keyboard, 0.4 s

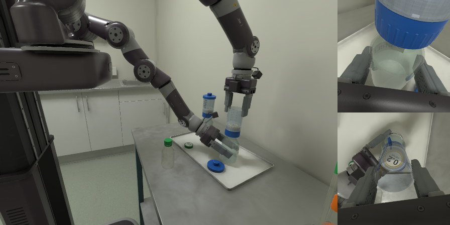R 258 184 564, 0 100 0, 61 0 -79, 58. L 260 354 563, 79 44 -44, -48 0 -88, 70. Base. Camera 406, 0 33 95, 100 -1 0

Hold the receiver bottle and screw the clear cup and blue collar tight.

R> d1 w1 z15 L> x12
